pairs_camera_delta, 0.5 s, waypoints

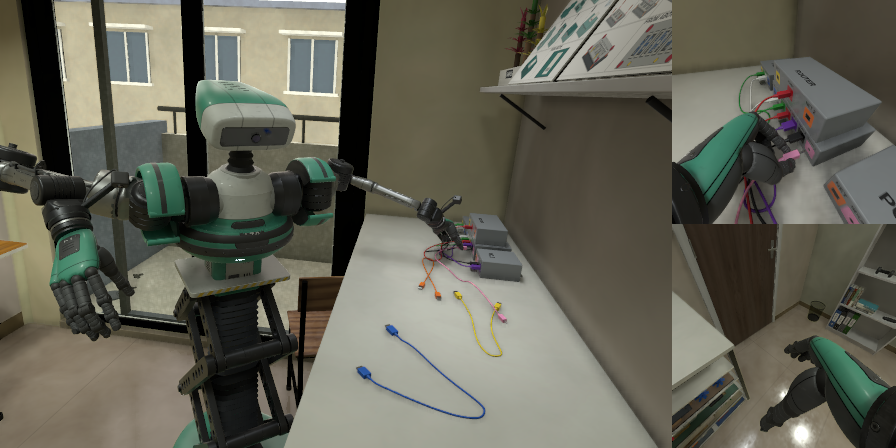R -347 132 719, 41 84 36, 20 31 -93, 96, tips 15 -12 123, 21 106 124, 4 106 125, -13 107 122, -28 104 102. L 451 77 1624, 55 83 10, -23 27 -93, 2, tips 16 -34 124, 16 -57 126, 7 -44 68, -10 -41 60, -22 -40 55. Base. Camera 568, 5 -96 -29

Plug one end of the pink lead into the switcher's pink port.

R: position x=-1 y=+0 z=+0 rotation rx=-0.6 ry=-0.1 rz=+0.2 | L: position x=+2 y=+7 z=+2 rotation rx=+0.0 ry=+0.0 rz=-0.1 grip=-1 thumb thumb_x=+0 thumb_y=-4 thumb_z=-1 index index_x=+0 index_y=+5 index_z=-2 middle middle_x=+0 middle_y=+0 middle_z=-1 ring ring_x=+0 ring_y=-1 ring_z=-1 little little_x=+0 little_y=+0 little_z=+0 | base forward=+0 left=+0 turn_left=+0.0
